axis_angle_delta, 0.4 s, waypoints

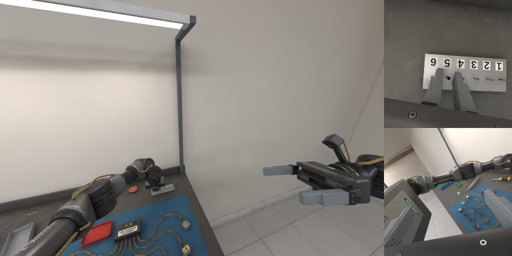R 397 -174 461, -11 99 -7, 96 9 -28, 110. L 771 298 36, 44 13 -89, 29 -96 0, 16. Base. Camera 143 9 669, 94 9 -32, 10 -99 0

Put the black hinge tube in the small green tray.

right position: 0.0 0.0 0.0
left position: 0.0 0.1 0.1; rotation: 0.06 -0.99 0.15 0.1; gripper: 0.0
